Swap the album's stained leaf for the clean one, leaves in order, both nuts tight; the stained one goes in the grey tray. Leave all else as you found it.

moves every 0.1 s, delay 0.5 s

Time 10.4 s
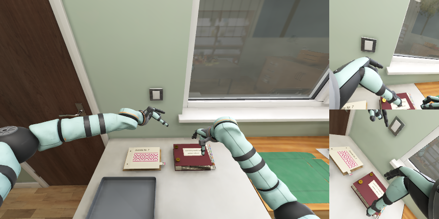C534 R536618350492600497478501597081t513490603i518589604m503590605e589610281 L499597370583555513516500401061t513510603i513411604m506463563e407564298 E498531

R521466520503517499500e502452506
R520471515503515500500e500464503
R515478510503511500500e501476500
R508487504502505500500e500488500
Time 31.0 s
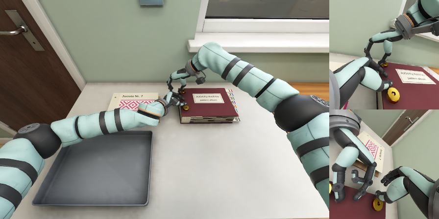C550 R514598356500600501407500538025t516525603i517563605m504563605e578559291 L520601341585549520522501403004t515472604i514448605m505463561e420578282 E498531

R499499510t493499501
R494499509500501500500t495501500
R491499506t497504500
R490499503501502500500t499506500
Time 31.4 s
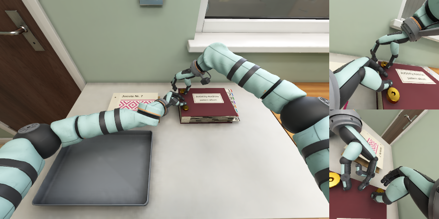C550 R518598357500600500408500540036t520514604i517563605m504563605e582560290 L520601341584550520523501403004t515472604i514448605m505463561e420578282 E498531

R489499499t501507500
R489498495500501500500t503508500
R492498492500502500500t507509500
R496499489t510507500
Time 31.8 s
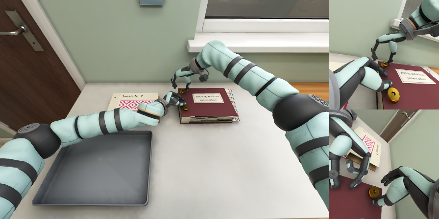C550 R517598361500600500409500542041t511508605i517563605m504563605e577559291 L520601341584550520522501403004t515472604i514448605m505463561e420578282 E498531

R501499487500502501500t512503500
R506499488t511498501
R511500491500502500500t508494501
R513501494t504491502
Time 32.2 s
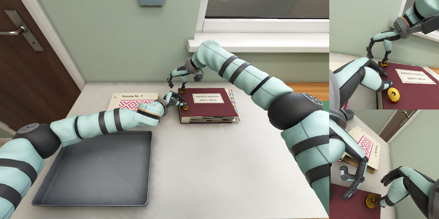C550 R513598361500600500410500544036t504514604i517563605m504563605e574559291 L520601341585550520522501403004t515472604i514448605m505463561e420577281 E498531

R514501499499501500500t500489502
R513500503499502500500t497489502
R512500503t494490501
R511500499t492494500
